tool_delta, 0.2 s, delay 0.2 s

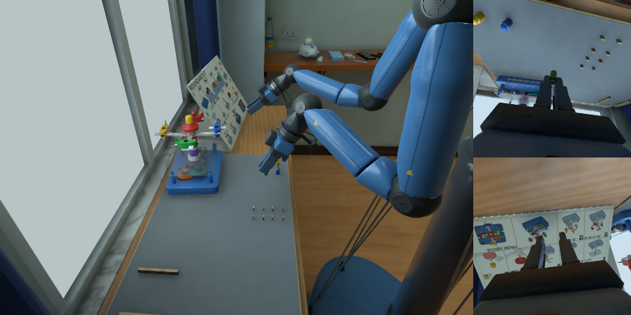R 39 533 1173, -75 66 2, -3 0 -100, 30. L 63 524 732, -49 87 5, -9 0 -100, 11. Base. Camera 1502, -2 55 83, 100 4 0

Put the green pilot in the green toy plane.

R500500501 L408499484500500500489 B500500500
